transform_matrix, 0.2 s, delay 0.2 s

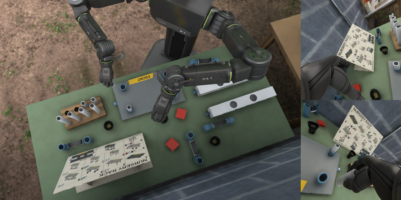R 506 -164 145, 0 0 -100, 93 37 0, 17, tips 13 23 104, 18 54 105, 3 53 105, -10 48 102, -24 49 92. L 553 131 293, 0 0 -100, -100 0 0, 81, tips 13 10 103, 18 -89 104, 3 -90 105, -11 -90 102, -24 -88 86. Base. Camera 743 190 1215, -22 -12 -97, -46 89 0
right matrix: -0.374 0.928 0.004 0.506 0.928 0.374 -0.005 -0.164 -0.006 0.002 -1.000 0.145; gripper: 0.017; thumb: 0.013 0.023 0.104; index: 0.018 0.054 0.105; middle: 0.003 0.053 0.105; ring: -0.010 0.048 0.102; little: -0.024 0.049 0.092
left matrix: 0.001 -1.000 -0.002 0.553 -1.000 -0.001 0.001 0.131 -0.001 0.002 -1.000 0.293; gripper: 0.081; thumb: 0.013 0.010 0.103; index: 0.018 -0.089 0.104; middle: 0.003 -0.090 0.105; ring: -0.011 -0.090 0.102; little: -0.024 -0.088 0.086
base: 0.000 0.000 0.000

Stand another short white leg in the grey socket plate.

right matrix: -0.501 0.865 0.003 0.485 0.865 0.501 -0.003 -0.120 -0.004 0.001 -1.000 0.117; gripper: 0.002; thumb: 0.013 0.038 0.100; index: 0.017 0.046 0.102; middle: 0.003 0.046 0.103; ring: -0.010 0.047 0.102
left matrix: 0.001 -1.000 -0.002 0.553 -1.000 -0.001 0.002 0.131 -0.002 0.002 -1.000 0.293
